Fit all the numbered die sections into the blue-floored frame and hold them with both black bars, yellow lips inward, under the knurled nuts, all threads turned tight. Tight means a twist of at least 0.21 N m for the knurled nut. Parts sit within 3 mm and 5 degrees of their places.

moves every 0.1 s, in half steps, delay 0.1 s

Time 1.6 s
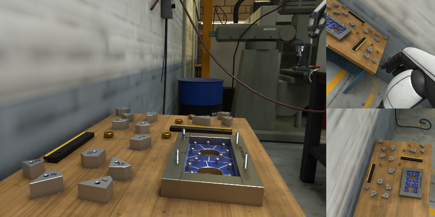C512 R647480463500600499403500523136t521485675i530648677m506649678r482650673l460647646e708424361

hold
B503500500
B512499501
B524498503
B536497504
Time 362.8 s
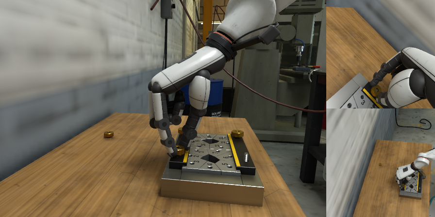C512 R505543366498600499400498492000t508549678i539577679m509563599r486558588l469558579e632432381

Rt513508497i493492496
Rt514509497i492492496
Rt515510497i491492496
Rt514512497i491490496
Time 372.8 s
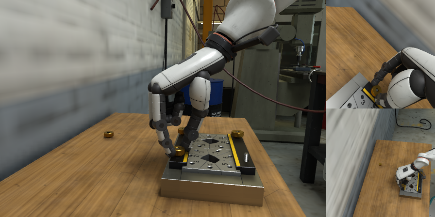C512 R505543366498600499400498492004t511547677i535581679m509563599r486558588l469558579e632432381

Rt515512496i492489495
Rt514514496i494487495
Rt512515496i496486496
Rt506502500i497499500
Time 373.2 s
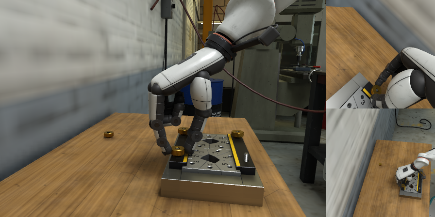C512 R505543366498600499400498492011t524542678i524586679m509563599r486558588l469558579e632432381

Rt502498500i498502500
Rt501497499i499503499
Rt497498499i504503499
Rt488501500i511500500
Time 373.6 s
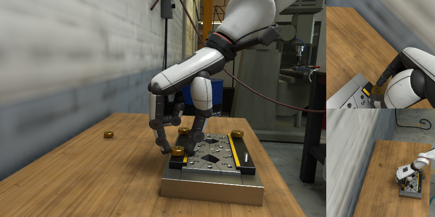C512 R505543366498600499400498492014t527540677i522588679m509563599r486558588l469558579e632432381

Rt481505500i517496500
Rt482509500i517492500
Rt491510499i509491499
Rt501511499i499490498
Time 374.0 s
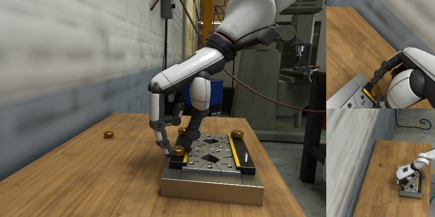C512 R505543366498600499400498492006t507546677i542583679m509563599r486558588l469558579e632432381

Rt508512499i493488498
Rt510512498i493488497
Rt511508499i494492497
Rt512508499
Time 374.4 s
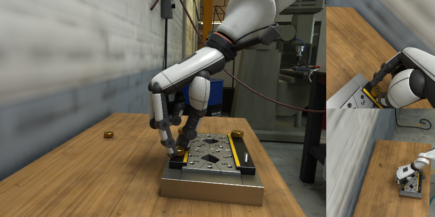C512 R505543366498600499400498492000t507550677i540577679m509563599r486558588l469558579e632432381

Rt513508498i493493496
Rt514508497i492492496
Rt515509497i492491496
Rt515511497i492490496
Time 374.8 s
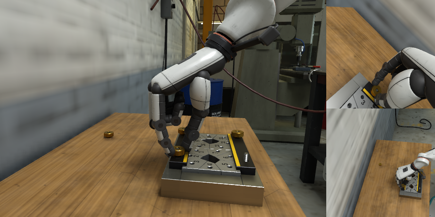C512 R505543366498600499400498492006t513546677i534582679m509563599r486558588l469558579e632432381

Rt514513496i493489496
Rt513514496i494488496
hold
Rt506500500i497502500
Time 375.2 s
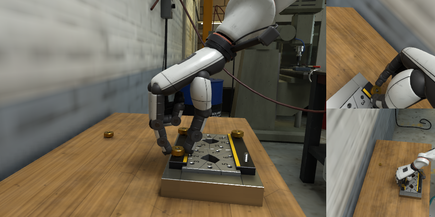C512 R505543366498600499400498492010t523543677i524585679m509563599r486558588l469558579e632432381

Rt505497500i498504500
Rt502497500i501504500
Rt492498499i508502499
Rt483503500i515498500
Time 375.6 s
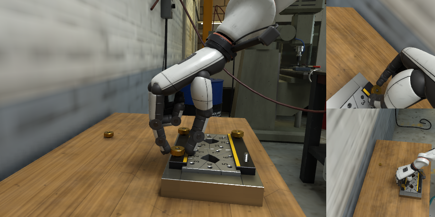C512 R505543366498600499400498492014t527540678i523588679m509563599r486558588l469558579e632432381

Rt481508500i518493500
Rt487510500i512491500
Rt497510499i503490499
Rt506511499i495488498
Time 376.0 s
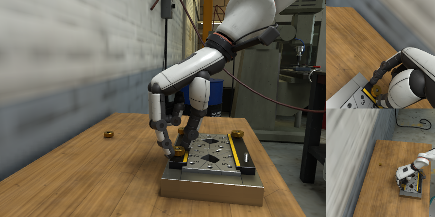C512 R505543366498600499400498492003t506548677i542581679m509563599r486558588l469558579e632432381

Rt510512498i493487496
Rt512509499i494491497
Rt511508499i493492497
Rt512508498i493492496
Rt513508498i492492496
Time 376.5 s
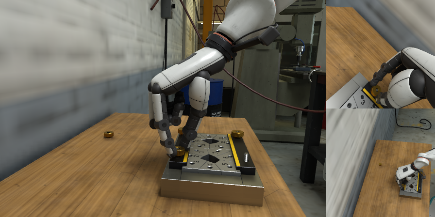C512 R505543366498600499400498492000t509549677i539578679m509563599r486558588l469558579e632432381

Rt516508497i492492495
Rt517509497i491491496
Rt518510497i492490496
Rt517512497i493489496
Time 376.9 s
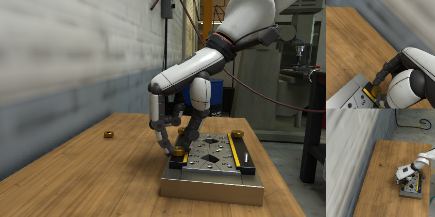C512 R505543366498600499400498492005t512546676i531582679m509563599r486558588l469558579e632432381

Rt516513497
Rt512511498i498489497
Rt511504499i499496499
Rt511497500i498503500
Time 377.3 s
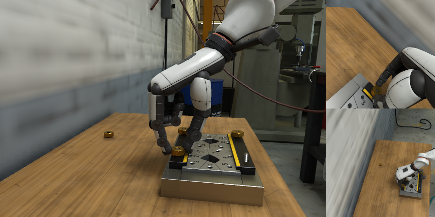C512 R505543366498600499400498491009t517544677i524585679m509563599r486558588l469558579e632432381

Rt510497500i498504500
Rt505498500i500503500
Rt500499500i502502500
Rt497499500i503501500
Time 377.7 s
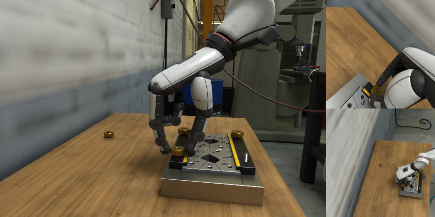C512 R505543366498600499400498492015t527540677i522588679m509563599r486558588l469558579e632432381

Rt499500500i500501500
Rt499501500m500500502r500500501
Rt496502499i498502499m500500503r500500503l500498504
Ri498502499m500500503
Rt497505499i500493499m500499505r500499505l501498505
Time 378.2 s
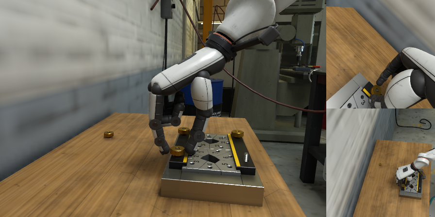C512 R505543366498600499400498492015t524540677i523590679m509563601r486558589l469557580e632432381

Rt499500500i500495500
Ri500494500
Rt500506499i500494498
R502500501t501518496i502485495m500500496r500500496l500501497
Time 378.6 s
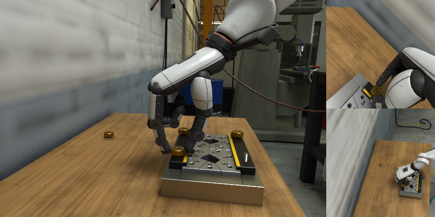C512 R505543366498600499400498492013t522540677i522587679m509562605r486557594l470555585e632432381

Rt502527492i504476491l501500496
R502500501500502500500t503528491i505474490m500500495r500500496l501501496
R502500501500512500500t503528491i505473490m500500495r500500496l501501496
R502500499500524500500r500500496
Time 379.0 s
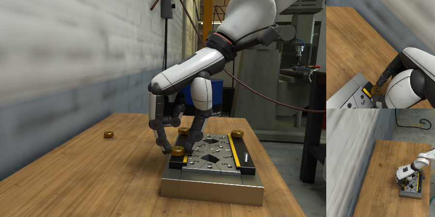C512 R505543366498600499400498494009t521543676i523586678m509562601r486557589l470556581e632432381

R502500499500528500500m500500496r500501496l500501497
R502500499500528500500m500500496r500501496l500501497
R500500500500526500500
R500498500500526500500t507527491m500500496r499501496l500501497
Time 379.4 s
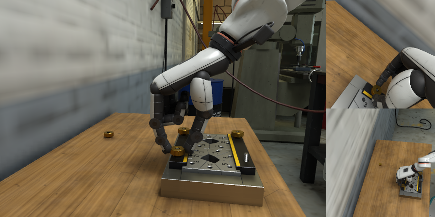C512 R505543366498600499401498514009t518544676i523585678m509562595r486558584l470557576e632432380

R500498500502526499500m500500496r499501496l500501497
R501498502502522499500
R501498502500520500500t510528491m500501497r500502498l500501498
R500498500500520500500
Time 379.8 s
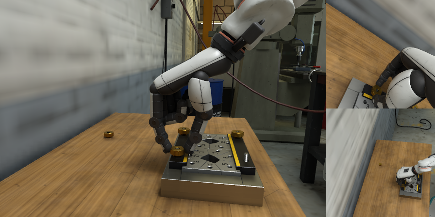C512 R505543366498600500405498532009t517544676i524584678m509563591r486559580l469559573e631432380

R500498500502520499500
R500498500500522500500
R500498500500522500500t512528491i502476490r499501499
R501500502500520500500
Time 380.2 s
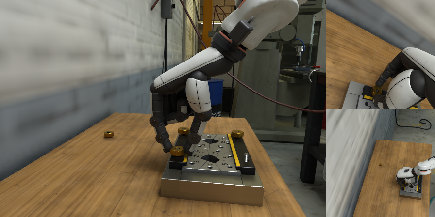C512 R505543366498600500411498546009t516544676i524584678m509564589r486560580l469559572e629433379

R500498500500520500500t514528491i503476491
R502498499502520499500
R502500501502516499500
R501500502500512500500
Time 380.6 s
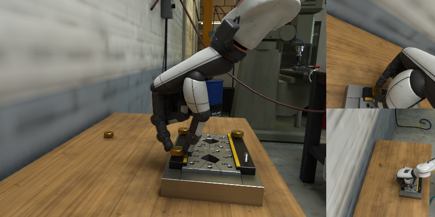C512 R505543366498600501419498558008t516544676i523584678m509564589r485561579l469559572e626433377

R501500502500508500500t515528491i503477491
R502500501500508500500
R501500502500508500500t516528491
R501500502500508500500
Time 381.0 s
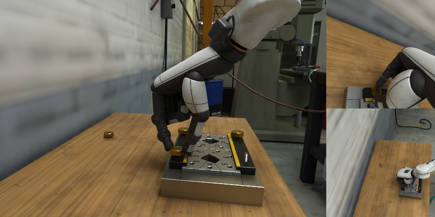C512 R505543366498600501422498562009t516544676i523584678m509564589r485561579l469559572e625433377

R502500501500510500500t517529491
R502502499500510500500
R500502500500508500500
R501502502500508500500t518529490
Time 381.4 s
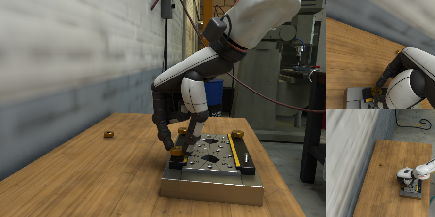C512 R505543366498600501425498566009t516544676i523584678m509563589r485561579l469559572e624433376

R501498502500500500500
hold
hold
R500504500t515526492i503481493
